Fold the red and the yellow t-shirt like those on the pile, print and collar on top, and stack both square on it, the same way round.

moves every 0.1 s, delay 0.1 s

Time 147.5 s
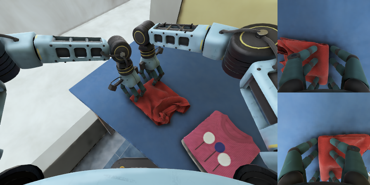C556 R515612345520597484570474433031t519476631i519523631m481524631r481476631e561542304 L494612322520597484430526567032t519524631i519476631m481476631r481524631e415542300 E500556

hold
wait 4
R501499499
R502499499 L501500498i500500499
hold
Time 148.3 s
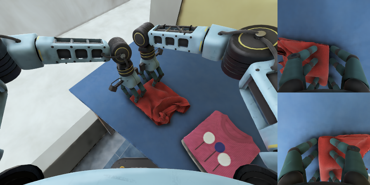C556 R515613345520597484570474433031t519476631i519523631m481524631r481476631e561543305 L494613322521597484430526567032t519524631i519476631m481476631r481524631e415542300 E500556

Lt500501499
L501500499
Lt500501500
hold
Rt500505500i500495500m500495500r500505500 Lt500496501i500503501m500505500r500495500
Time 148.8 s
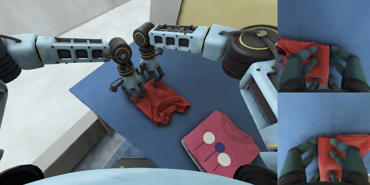C556 R515613345520597484570474433031t519476631i519523631m481524631r481476631e561543304 L495613322521597484430526567032t519525631i519476630m481476631r481524631e415542300 E500556

R500500498
Rt500505500i500495500m500495500 L500501499t500495500i500504500
Rt500505500i500495500m500495500r500505500 Lt500494500i500505500m500505500r500495500
R500500499t500505500i500495500m500495500 Lt500494500i500505500m500505500r500495500
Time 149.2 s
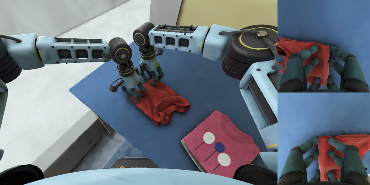C556 R515613344520597484570474433022t519481631i519519631m481520631r481480631e561543305 L495613322521597484430526567025t519520631i519479631m481480631r481519631e415542300 E500556

Rt500505500i500495500m500495500r500505500 Lt500495500i500505500m500505500r500495500
Rt500505500i500495500m500495500r500505500 Lt500494500i500505500m500505500r500495500
Rt500505500i500495500m500495500r500505500 Lt500494500i500505500m500505500r500495500
Rt500505500i500494500m500495500r500505500 Lt500494500i500506500m500505500r500495500
